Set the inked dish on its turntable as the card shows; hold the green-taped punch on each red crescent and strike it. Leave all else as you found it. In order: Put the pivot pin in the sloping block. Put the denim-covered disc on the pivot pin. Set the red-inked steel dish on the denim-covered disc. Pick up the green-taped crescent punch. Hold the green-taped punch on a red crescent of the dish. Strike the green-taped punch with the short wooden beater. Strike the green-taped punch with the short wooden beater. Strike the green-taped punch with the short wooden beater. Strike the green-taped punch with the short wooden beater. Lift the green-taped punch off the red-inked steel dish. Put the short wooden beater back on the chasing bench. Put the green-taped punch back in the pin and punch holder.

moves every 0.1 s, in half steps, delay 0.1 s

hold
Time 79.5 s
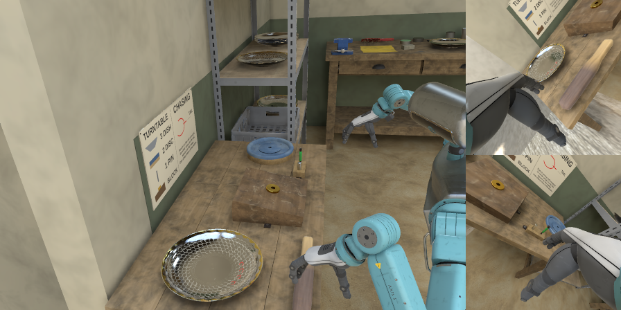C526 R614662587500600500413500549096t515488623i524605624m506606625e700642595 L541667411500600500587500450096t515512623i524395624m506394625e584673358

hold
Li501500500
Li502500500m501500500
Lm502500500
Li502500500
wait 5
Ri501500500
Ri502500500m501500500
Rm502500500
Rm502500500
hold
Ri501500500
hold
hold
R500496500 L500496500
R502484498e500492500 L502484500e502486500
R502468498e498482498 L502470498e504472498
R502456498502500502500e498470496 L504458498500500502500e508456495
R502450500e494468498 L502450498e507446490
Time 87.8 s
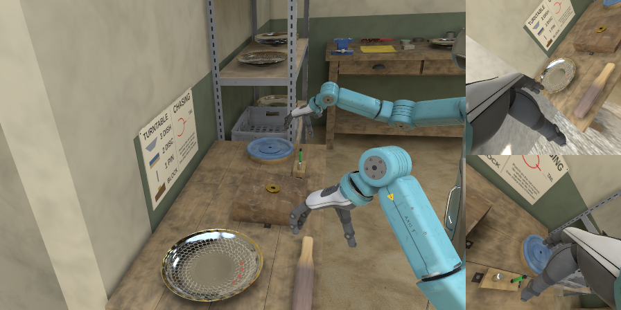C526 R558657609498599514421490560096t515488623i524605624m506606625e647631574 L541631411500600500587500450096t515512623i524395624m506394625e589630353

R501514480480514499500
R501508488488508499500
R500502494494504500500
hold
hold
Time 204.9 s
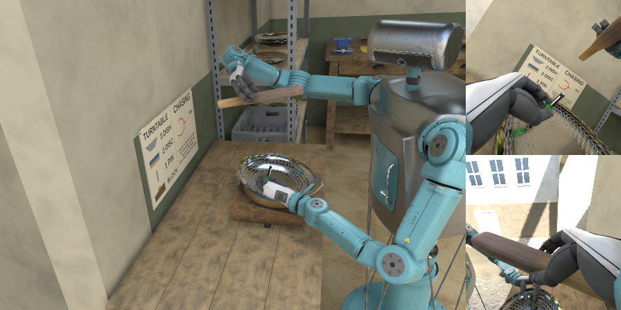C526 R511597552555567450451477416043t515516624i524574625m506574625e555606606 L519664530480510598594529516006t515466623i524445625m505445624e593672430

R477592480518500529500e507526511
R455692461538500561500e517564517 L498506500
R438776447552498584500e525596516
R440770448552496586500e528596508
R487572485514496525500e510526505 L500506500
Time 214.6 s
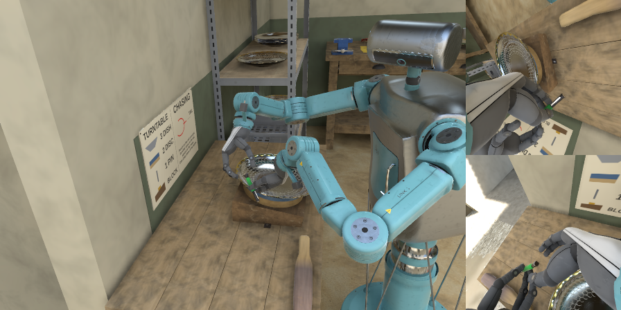C526 R499641505537562430415552501047t515515625i524577626m507577625e551625587 L507651495412547508463442427006t514467623i524446625m505445624e564637415

R512520477498500500500t501516497i499493499m499493498
R512518479t500502500i500497500m500497500
R507512486t500505499i500495499m500496499
Rt501513497i499490498m500492498
Rt499498500i500501500m500500501
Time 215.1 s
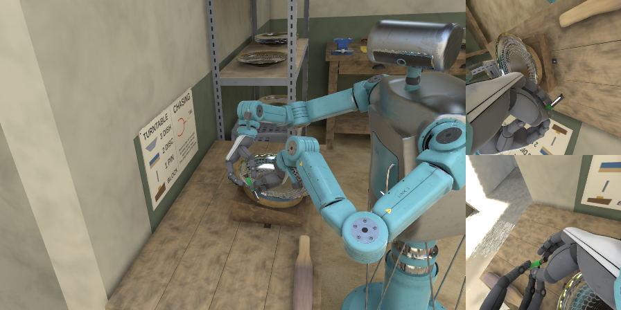C526 R501646500537561430415552501028t516526624i524569625m507570625e551629585 L507651495412547508463442427006t514467623i524446625m505445624e564637415

Rt499495501i500503501m500502501
hold
hold
hold
R500500502
hold
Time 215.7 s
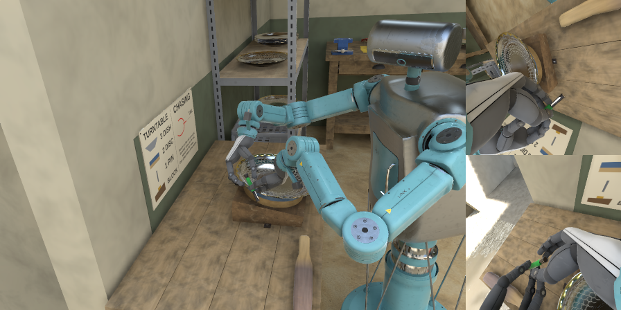C526 R501646500537561430415552501031t515524624i524570625m507570625e551629585 L507651495412547508463442427006t514467623i524446625m505445624e564637415

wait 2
R502500500t500505500i500495500m500495500
R502500498502500500500
Ri500494500 Lt503478492i497513494m500510495
Rt500504500i500494500m500495500
Rt500503500i500494500m500495500
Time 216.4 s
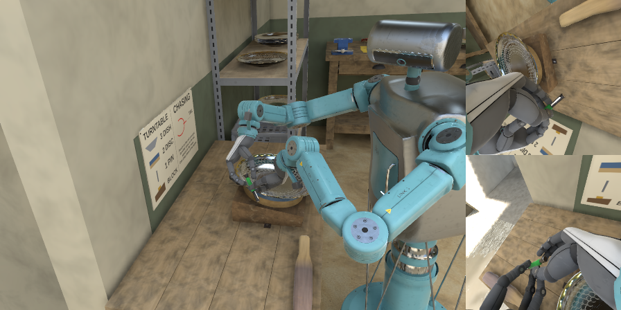C526 R502646500537562430415552501023t515528624i524565626m506566625e551629585 L507651495412547508463442427006t514467623i524446625m505445624e564637415

Rt500503500i500494500m500495500
Rt500503500i500494500m500495500
Rt500504500i500494500m500495500
Rt500504500i500494499m500495500
Rt500504500i500494499m500495500
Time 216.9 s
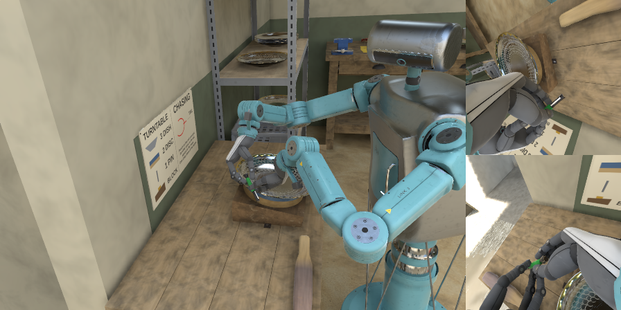C526 R502646500537562430415552501010t515532624i524557626m506558625e551629585 L507651495412547508463442427006t514467624i524446625m505445624e564637415

Rt500502500i500499499m500495500
Rt500501500i500499500m500499500
Rt501507498i499497499m500498498
Rt501512496i498494498m499496497
hold
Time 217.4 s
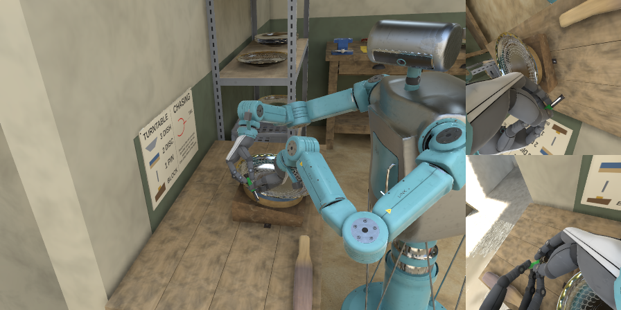C526 R502646500537562430415552501005t515534625i524554626m507555626e551629585 L507651495412547508463442427006t514467624i524446625m505445624e564637415

Ri498493498m499495498
hold
hold
Rt501511497i499493497m500495498 L500500500t502488497i498506498m500505498
Lt500501500i500501500m500501500
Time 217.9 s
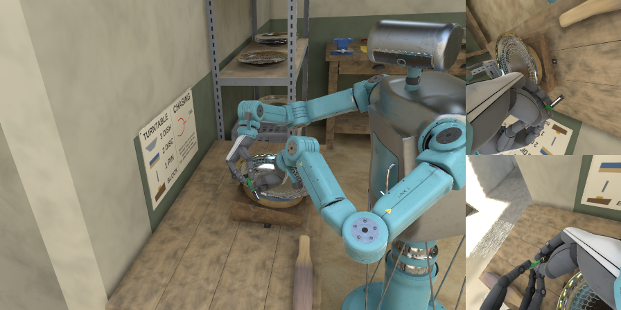C526 R502646500536562430415552501003t515536624i523553626m506554625e551629585 L507651495412547508463442427006t514467624i524446625m505445624e564637415

Li500499500m500499500
Rt501512496m500495497 Lt500501500i500499500m500498500
Rm500494497 Lt500501500i500498500
Lt500502500i500497500m500497500
Rt501510497i498494498m500495498 Lt501508500i501487500m500490500
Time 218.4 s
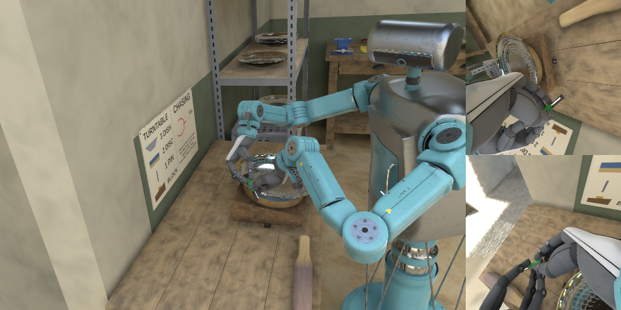C526 R502646500537562430415552501003t515536624i524553625m506554625e551629585 L507651495412547508463442427011t514469624i524444626m506443625e564637415

Lt501513500i500484499m500485500
Lt501516500i500482499m501481500
Lt501517500i500482500m501482500
Lt500511500
Lt500505500m500493500
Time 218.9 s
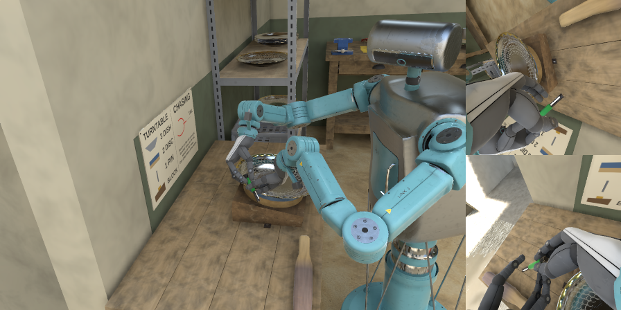C526 R502646500537562430415552501003t515536624i524553626m507554625e551629585 L507651495412547508463442427053t515488624i524420625m506420625e564637415

hold
hold
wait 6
L510494499
L530484496
L547468487
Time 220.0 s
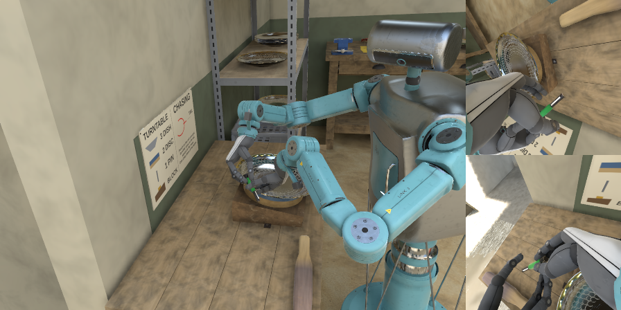C526 R502646500537562430415552501003t515536624i524553626m507554625e551629585 L508650494412547508463442427060t515491624i524416625m506416625e564637415

L554452474
R505498510500496502500 L543442457
R512496527499488508500 L518440439
R523496546501478512500 L498448440
R530494560501472516500 L491460453
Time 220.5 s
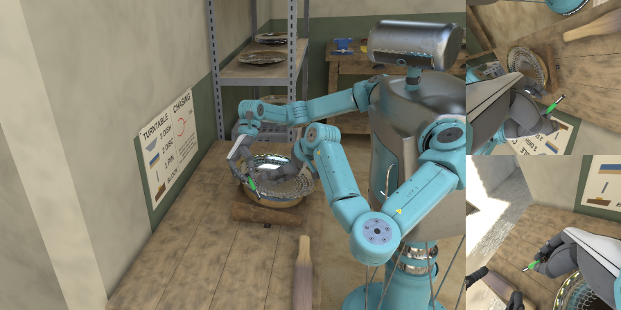C526 R503645503538562432413550498003t515536624i524553626m507554625e552630588 L518638486412547508463442427060t515491624i524416625m506416625e566632406

R533492569501468518500 L492476471
R535492571501466518500e528498564
R537492571501464518500t502512496i498493497m499494497 L498498496
R537494571503464518500t503513496i498492497
R537494571503466518500t503515495i498491496m499493496
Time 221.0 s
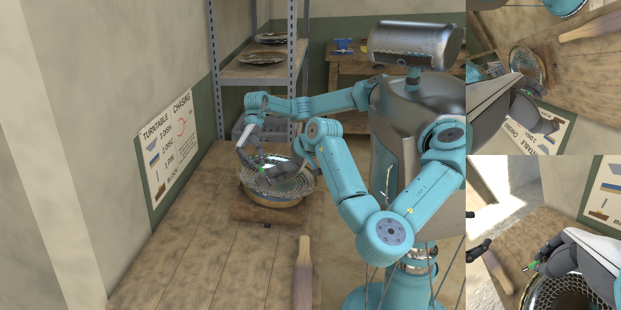C526 R512644521545570444410536473003t515536624i524553626m506554625e559630604 L517633479412547508463442427060t515491624i524416625m506416625e568628402

R537492571501466518500
R535492571501466518500t502513496i498492497m500494498
R535492571501466518500t502515495i497492497m500494497
R537494571501464518500
R537494571503464518500
